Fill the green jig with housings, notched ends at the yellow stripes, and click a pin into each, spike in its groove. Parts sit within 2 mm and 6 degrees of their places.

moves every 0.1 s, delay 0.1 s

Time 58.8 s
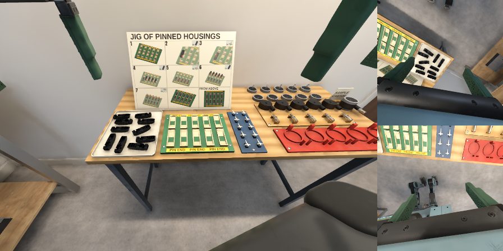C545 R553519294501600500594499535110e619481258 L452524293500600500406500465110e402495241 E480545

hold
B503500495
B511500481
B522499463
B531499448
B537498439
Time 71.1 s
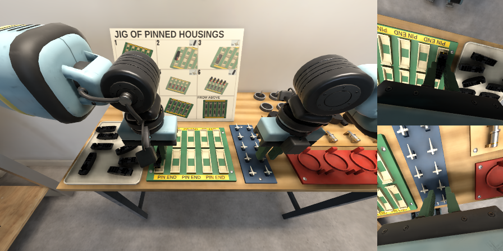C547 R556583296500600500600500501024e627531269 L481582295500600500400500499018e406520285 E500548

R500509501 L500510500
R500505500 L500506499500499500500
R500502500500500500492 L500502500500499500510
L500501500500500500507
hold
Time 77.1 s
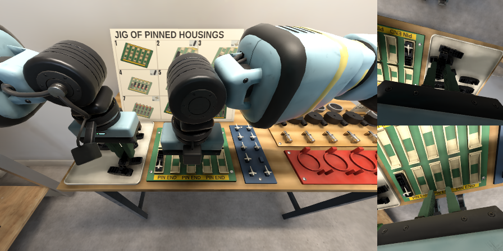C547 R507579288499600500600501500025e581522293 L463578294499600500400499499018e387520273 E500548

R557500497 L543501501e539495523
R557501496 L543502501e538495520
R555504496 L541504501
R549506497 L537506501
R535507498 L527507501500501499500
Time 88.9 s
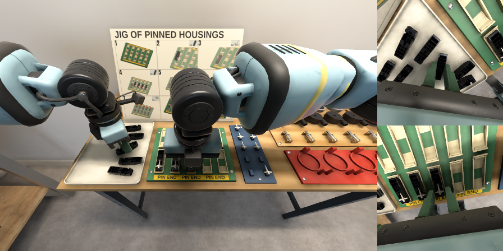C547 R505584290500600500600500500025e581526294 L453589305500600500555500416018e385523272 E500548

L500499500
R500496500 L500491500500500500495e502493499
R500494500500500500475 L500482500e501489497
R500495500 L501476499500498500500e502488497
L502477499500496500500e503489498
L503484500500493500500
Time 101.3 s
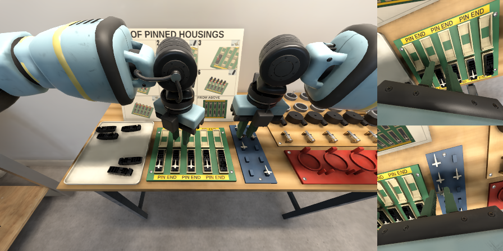C547 R543579311500600500600500500018e614529281 L493580309500600501583500444025e421523291 E500548

R478500473 L446500523500531501500e460505486
R479501473 L446500523500531500500
R479502474 L446501523500530500500
R480503475 L448503522500528500500
R482505477 L453505520500526501500
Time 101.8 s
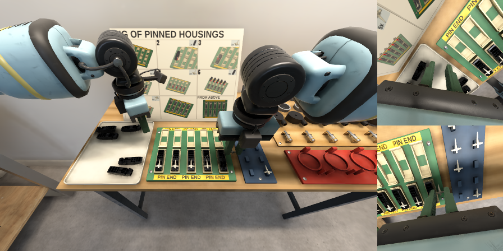C547 R531580295500600500600500500018e607526285 L461581321500600500536500407025e395528281 E500548

R487506483 L466506515500520501500
R492505490 L480505509500512500500
R497502496 L491502504501506500500
hold
R500500500
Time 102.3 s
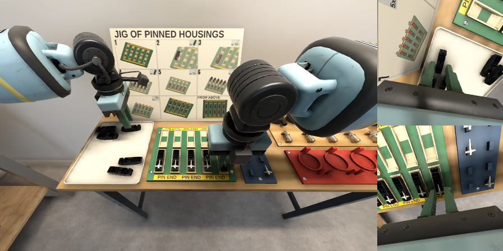C547 R527581290500600500600500500018e603526287 L450582326500600501515501401025e390531278 E500548

R500500500500499500500
hold
hold
R499503500 L500507500499499500500
R499507501 L500514500499498500500e501502501
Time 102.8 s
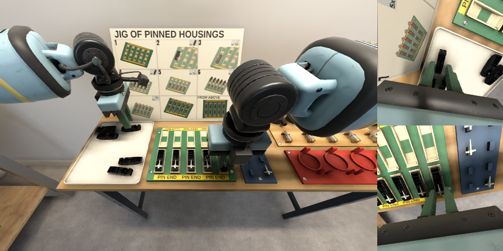C547 R527582290500600500600500501018e603526287 L450583326500600501515501401025e390531278 E500548

R500507501 L500515500
R500505500 L500511500
R500503500
R500501500500500500506 L500502501501500500489
R500501500 L500500501
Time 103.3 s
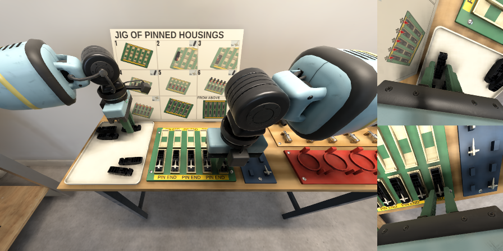C547 R526585290500600500600500501025e603528287 L450589326500600500517500401024e390533278 E500548

L500500500500500500500
hold
L500498500
R500497500 L500491500500500500495
R500494500500500500476 L501483500
R500495500 L503477500500497500500
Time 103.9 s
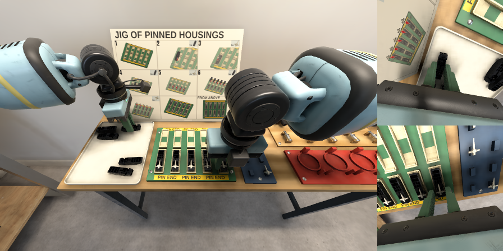C547 R526584290500600500600500501024e603528287 L450586326500600500517500401018e390531278 E500548

L507476499500493500500
L514484498500488500500
R500501500 L520494496500483500500
R500504500 L523499496500479500500
R500507500 L524500497500478500500
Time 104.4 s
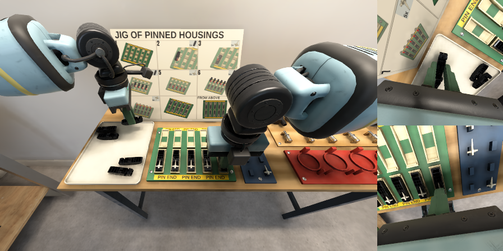C547 R526583290500600500600500501000e603528287 L457578325500600500537500407018e395528281 E500548

R500509500 L525500496500478500500e518493509
R500509500e499502501 L526500496500478500500
R501510500e500502500 L529500496500477500500
R501509500e501501500 L534501496499477500500
R501504500 L543500495500477500500
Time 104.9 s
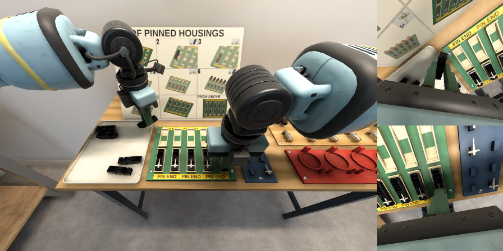C547 R526584291500600501600500501000e603527287 L472578323500600500572501431018e406524287 E500548

R501497500 L550502493500478500500
R505489500 L554500492500478499500
R512483499500500500525 L557500491500477499500
R528488496 L557501490500477500500
R543497494 L557502491500478500500
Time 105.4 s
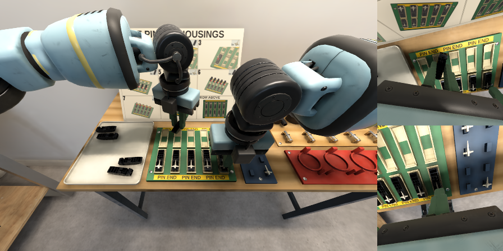C547 R529580290500600500600500501000e605525285 L496578319500600500593500462018e425523292 E500548

R552503493 L554504492501479500500
R553506493 L549506492501481500500
R540506494 L535507494500486499500
R525505496e521504478 L521506497500491499500
R511503499 L509504500
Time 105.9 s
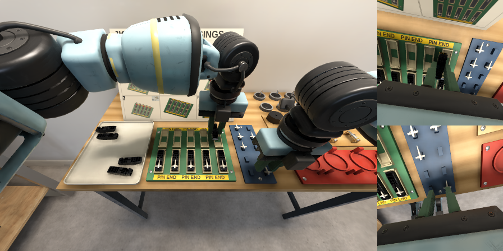C547 R553581287500600500600500501025e627530269 L522580316500600500600500497018e449523293 E500548

R503501500500500500500 L503501500500499500500
hold
hold
R500505500500501500500 L499507500500499500500
R500510500 L498514500
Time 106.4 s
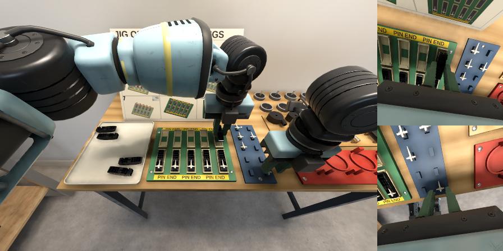C547 R556582287500600500600500501025e630531266 L525581316500600500600500501018e452524293 E500548

R500512500 L499515500e500504501
R500509501 L500511501
L500506500
R500501500500500500491 L500502500500500500510
L500501500500500500507
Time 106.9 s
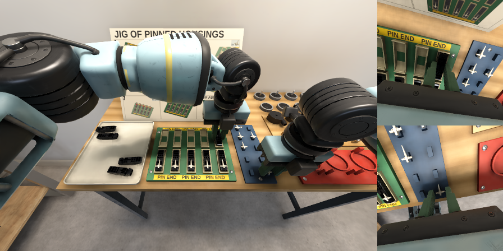C547 R556586287500600500600500500024e630533266 L525587316500600500600500502018e452525293 E500548

hold
hold
R500499500 L500499500
R500494501 L500494500
R500488501 L499488499500501500500
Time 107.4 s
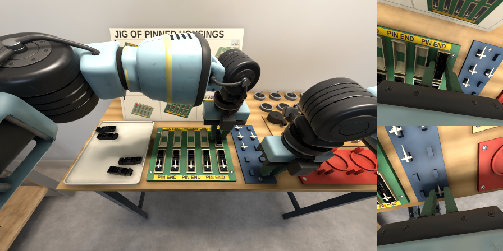C547 R556585287500600500600500500019e630532266 L525586316500600500600500502025e452525293 E500548

R498484502500495500500 L492484497500505500500
R496483505500487500500 L482485493500512500500
R492488509500475500500e490494509 L466490487500523500500
R488495513500465500500e488497513 L452496482500533500500
R485500515500459500500e485500516 L443499479499539500500
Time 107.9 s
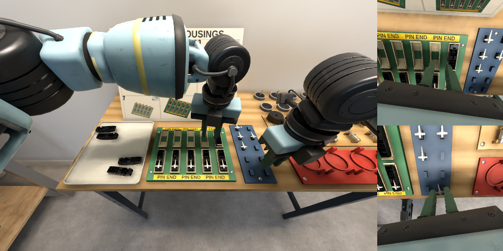C547 R554579290500600500596500527019e628529268 L514580311500600501597500477025e443522293 E500548

R485501517500456500500e483501517 L439500477499542501500
R486501517500455500500e484501515 L438500476499543501500
R486500517501455500500 L438500475499543500500
R485500517501454500500 L438501475499543500500
R485500517500454500500 L438502476500542501500e441508472
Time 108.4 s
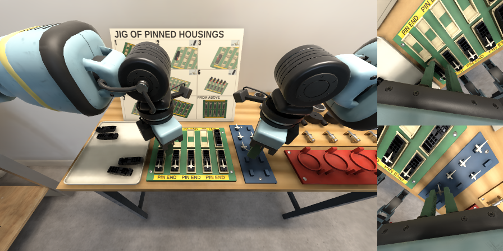C547 R545579299500600500539500592019e618531278 L479580297500600500546500411025e403525285 E500548

R485500517500455500500 L441504477500541501500e445509468
R485500517501455500500 L447505479499537500500e451511466
R485500517501454500500 L461506485499527500500
R486500517500454500500 L476505491499517501500
R487501516500455500500e482502511 L489503496499508501500
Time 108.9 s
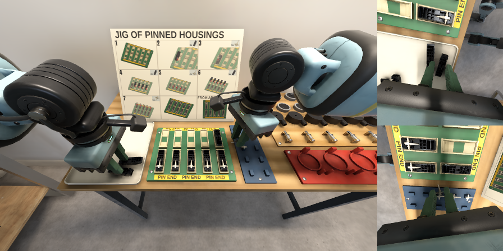C547 R537579309500600500457500590019e609533285 L456583287500600500491500400025e381530270 E500548

R486500517501455500500e483501510
R485500517501455500500e482502510 L499500499500500500500
R485501516500455500500e483502509 L500500500
R486504515500457500500
R487506514500461500500
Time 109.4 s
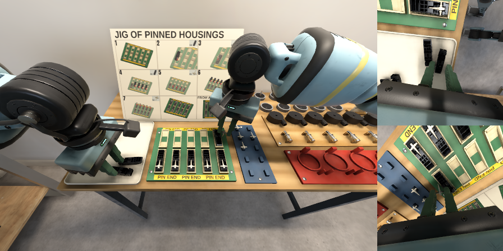C547 R529580317500600500404500529019e600534290 L455583287500600500489500401025e380530269 E500548

R491505511501471500500
R495504507501482500500
R498503503500492500500
hold
hold
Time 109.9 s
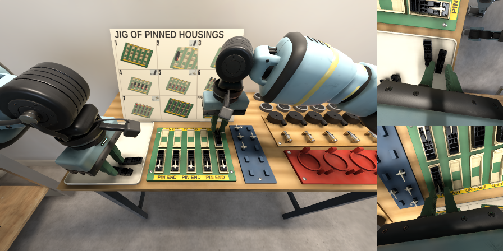C547 R526582320500600500400500499019e596536291 L455583287500600500489500401025e380530269 E500548

hold
L500500500500494500540
L500500500500486500540
L500500500500473500534
L500500500500462500500e500496499
L500500500500456500500
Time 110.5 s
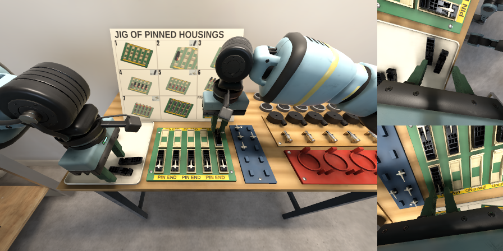C547 R526582320500600500400500500019e596536291 L455583287500600500511500401063e380530269 E500548

L500500500500453500500
R500500500 L500500500500451500500e501494499
L500500500500451500500
L500500500500454500500
L499500500500458500500
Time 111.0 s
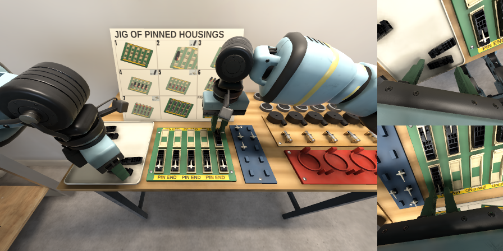C547 R526582320500600500400500500019e596536291 L455583287500600500583500444068e380527269 E500548

L499500500500469500500e501496499
L500501500500481500500
L501507500500492500500
L500513500
L500514500
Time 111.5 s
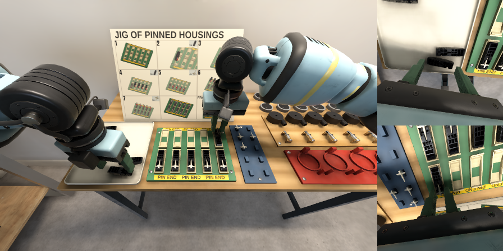C547 R526582320500600500400500500019e596536291 L455585287500600500599500489068e380528269 E500548

L500510500500500500500
L500505499
L500502500500500500493
hold
hold
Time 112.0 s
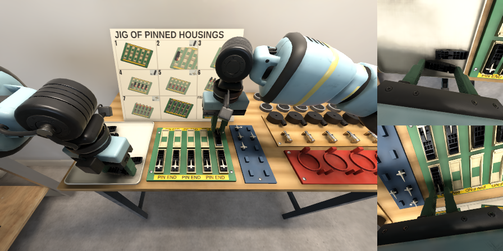C547 R526582320500600500400500500019e596536291 L455589287500600500599500489064e380530269 E500548

hold
L500499500
L500493500
L500487500500501500500
L498482500500506500500
L495481501500513500500e497490494
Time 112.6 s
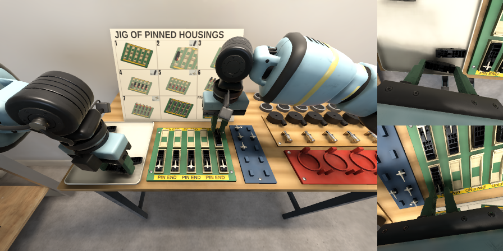C547 R526582320500600500400500500019e596536291 L454584287500600500599500486064e380528269 E500548

L491487502500525500500e494495492
L488495502500536500500e492501491
L486500503500542500500
L485501503500545500500
R500501500500499500500 L485501503500546500500
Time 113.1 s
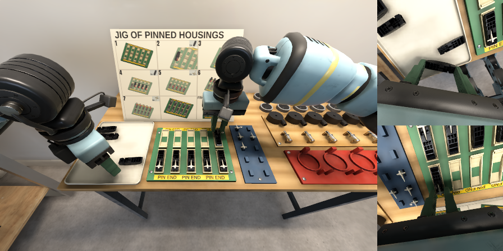C547 R526582320500600500400500500019e596536291 L448581288500600500570500429064e376529264 E500548

L485502503500546500500
L485506503500544500500e491507489
L487509503500540500500e492504490
L491508502501529500500e494505493
L494507501500518500500e496505495
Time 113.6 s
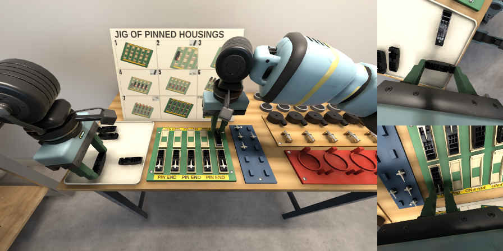C547 R526582320500600500400500499019e596536291 L441583289500600500508500400064e372532259 E500548

L497504500500509500500
hold
L500500500
hold
R500500500 L500501500
L500505500
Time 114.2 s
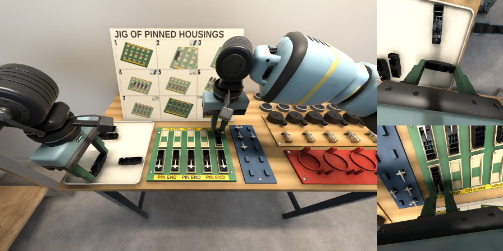C547 R526582320500600500400500499019e596536291 L440584289500600500496500400064e371533258 E500548

L500509499
L500510499
L500507500
L500504500
L500502500500500500505
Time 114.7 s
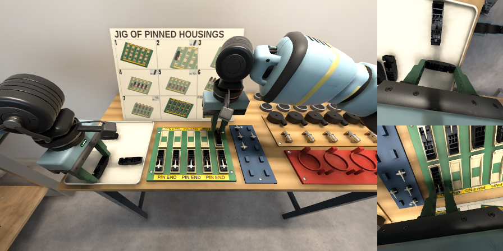C547 R526582320500600500400500499019e596536291 L440588289500600500496500400064e370534258 E500548

hold
hold
hold
L500499500
L500495500
L500490500
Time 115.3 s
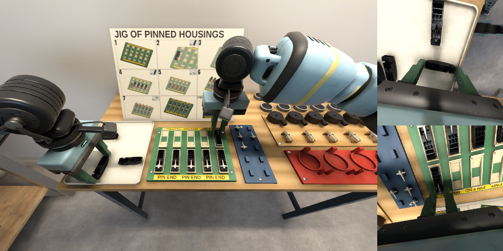C547 R526582320500600500400500499019e596536291 L440588289500600500496500400069e370534258 E500548

L500487500500497500500
L500487500500492500460
L500491500500483500460
L500496500500473500464
L500499501500465500500e502495500
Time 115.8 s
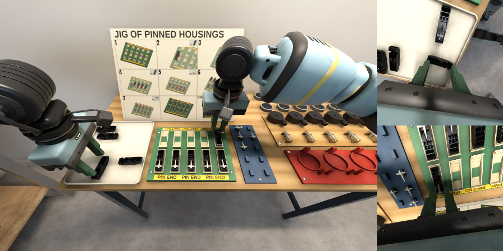C547 R526582320500600500400500499019e596536291 L440582289500600500521500402032e371533257 E500548

L500500501500460500500
L500500500500459500500
L500501499500459500500
L500500500500459500500
L500500500500459500500e500496499
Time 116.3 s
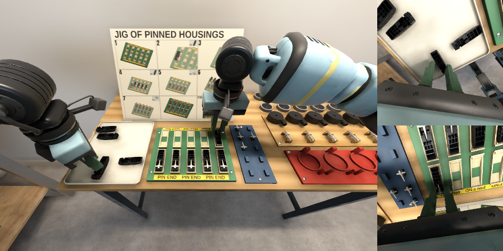C547 R526582320500600500400500499019e596536291 L440583289500600500582500442025e371532257 E500548

L500500500500460500500
L500500500500464500500
L500500500500474500500
L500500500500484500500
L500500500500493500500
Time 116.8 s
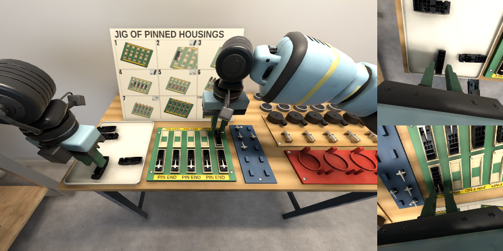C547 R526582320500600500400500499019e596536291 L440583289500600500600500495025e371531257 E500548

L500500500500498500500
hold
hold
R500503500500501500500 L500507500500500500500
R501506499 L500514500500499500500
R501507499500501500500 L500515500
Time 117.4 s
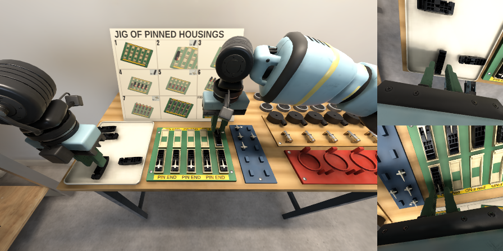C547 R526582320500600500400500500019e597537291 L440585289500600500600500497025e371532258 E500548

R500505500 L500511500e500502501
R500503500 L500506500e500499500
R500501500500500500506 L500502500500500500489
hold
L500500500
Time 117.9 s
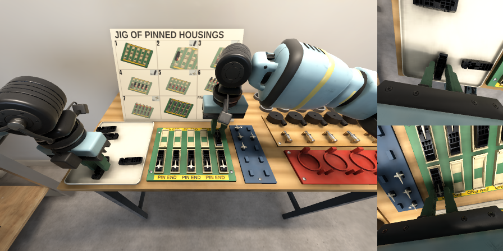C547 R527585320500600500400500500023e597538291 L440589289500600500600500497019e371533258 E500548

hold
L500498500
R500497500 L500491500500500500495
R500494500500500500475 L500483500500501500500
R500495500 L501477500500506500500
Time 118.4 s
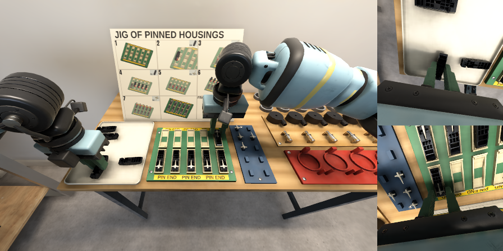C547 R527583320500600500400500500018e597537291 L440585289500600500600500497018e371531257 E500548

L502477501500513500500
L504484502500524500500
R500501500 L507494502499534500500e506495507
R500504500 L512499503499541500500
R500507500 L518500506500543500500
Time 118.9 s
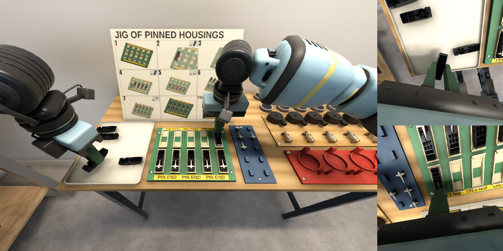C547 R527584320500600500400500500000e597537291 L443578290500600499587500450018e373528261 E500548

R500509500 L528500510501544500500
R500510500 L537501512500545500500e530497532
Re502502500 L542501514500545500500e535495535
L544501516500544499500e539497532
R501504500 L545500516500544499500
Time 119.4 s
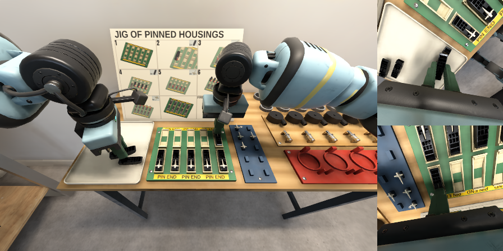C547 R526584320500600501400500500000e597537291 L460578296499600500530500405018e385527274 E500548

R501497500 L545500516500545499500
R505489500 L545500515500545500500
R512484499500500500525 L545500515501545500500
R528489497 L545500514501545499500e544502518
R544497495 L545500515500545499500e544502515
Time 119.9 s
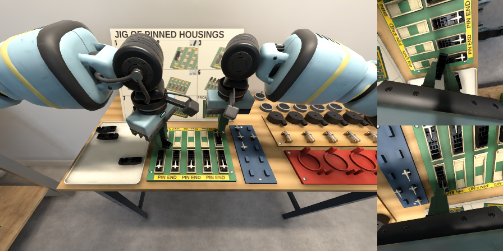C547 R533580320500600500400500500012e602535289 L487578306500600500442500418018e412529290 E500548

R553503494 L545501515500545500500e544501512
R553506493 L545502514501544500500
R541506495 L542504514501542499500
R525506497 L538507513500538499500
R511503499500500500500 L527507510500528500500
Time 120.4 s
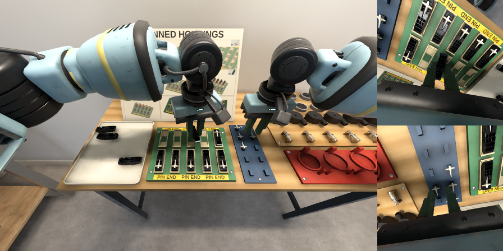C547 R555582317500600500400500500025e620538277 L509580314500600500401500483018e435531295 E500548

L517506506501518500500
R500500500 L507503503501508499500
hold
L500500500500500500500
hold
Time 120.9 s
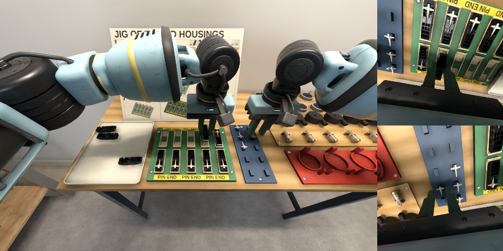C547 R556582317500600500400500500025e621538277 L514581315500600500400500499018e440532295 E500548

R500501500 L500501500
R500505500 L499507500
R499509499e501500499 L499513500
R499510499 L499514500
R500508500 L499511500500499500500
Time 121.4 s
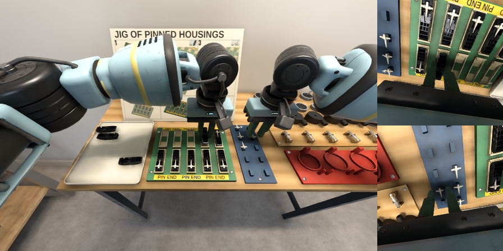C547 R556585317500600500400500500025e621539277 L514586315500600500400500499018e440535295 E500548

R500505500 L500507500
R500502500500500500491 L500502500500500500510
L500501500500500500507
hold
hold
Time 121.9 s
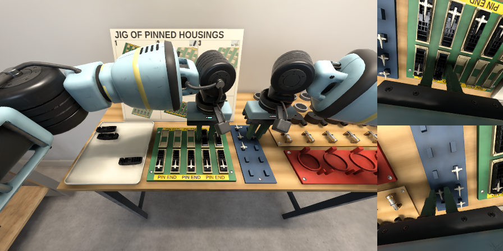C547 R556587317500600500400500500019e621539277 L514588315500600500400500498025e440536295 E500548

R500499500 L500499500
R500494500 L500494500
R500488500500501500500 L499488499
R497483500500506500500 L494484498500495500500
R494483500500513500500 L486484495500488500500
R489488501500524500500 L474490491500478500500
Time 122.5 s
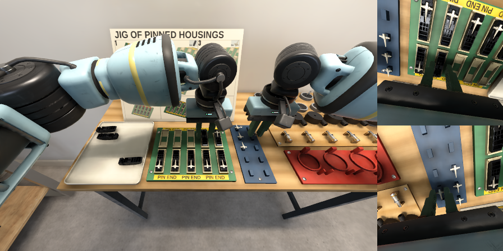C547 R555581317500600500400500506019e619537277 L512583315500600500400500493025e437532295 E500548

R484495502500534500500e490494508 L463496487500468500500
R481500502500541500500e487494510 L456499485500462500500
R480500502500544500500e486496510 L453500483499460500500e452495490
R480500502500545500500e486498510 L452500482499459500500
R480500502500545500500e485497510 L452500483499458500500
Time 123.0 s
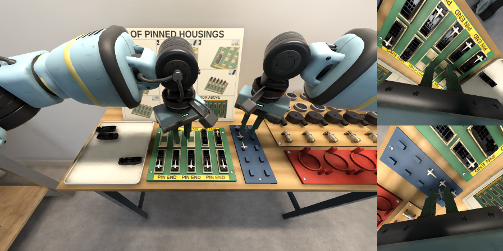C547 R546579317500600500427500568019e612534282 L491581307500600500424500435025e413530290 E500548

R480501502500545500500e484496510 L452501483499458500500
R480500502500545500500e485496509 L453501483500459501500
R480500502500545500500e483494509 L455503484500461501500
R480499501500546500500 L460505485499465500500
R480500502500546500500 L470505489499474500500
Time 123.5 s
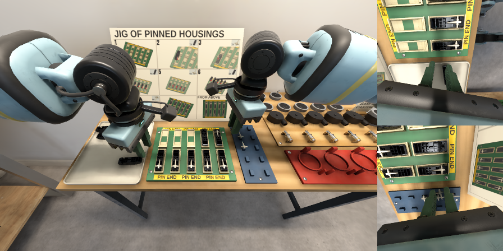C547 R535579319500600500501500600019e604532287 L466581297500600501488501401025e390530278 E500548

R480501502500545500500 L482505494499484501500
R480500502500545500500e483494507 L492502498500493501500
R480500502500545500500e484493506
R480501502501545500500e483494506 L500500499500500500500
R480501502501545500500
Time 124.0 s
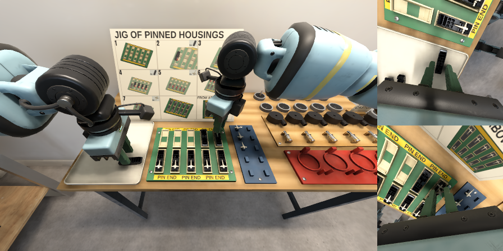C547 R526579319500600500569500572019e596530290 L459583295500600500509500400025e386531275 E500548

R481503501500543501500
R483505501500539501500
R488506501500528500500
R493504501500517500500e492498502
R497502500500508500500
